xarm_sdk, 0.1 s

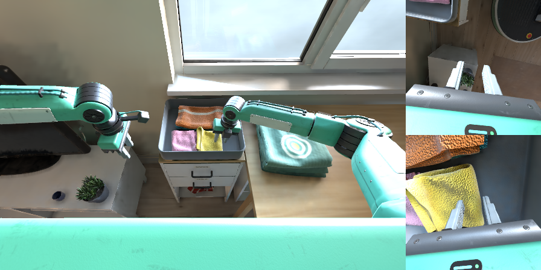R 576 -82 794, 0 17 -99, 1 -99 -17, 36. L 416 247 974, 1 0 -100, -100 -1 -1, 36. Base. Head 0 54. Camera 128 1 1460, 58 0 -81, 0 -100 0
right.set_servo_cartesian([576.1, -82.2, 793.6, -170.4, 0.1, 0.6])
right.set_gripper_position(277)
left.set_servo_cartesian([416.5, 247.2, 974.2, -179.5, 0.3, -89.6])
left.set_gripper_position(278)
base.move(0.0, 0.0, 0.0)
head.move(0.0, 54.3)

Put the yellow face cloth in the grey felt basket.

right.set_servo_cartesian([575.3, -83.3, 786.6, -170.1, 0.2, 0.6])
left.set_servo_cartesian([416.4, 247.2, 974.2, -179.5, 0.3, -89.6])
base.move(-0.1, -0.2, 0.0)
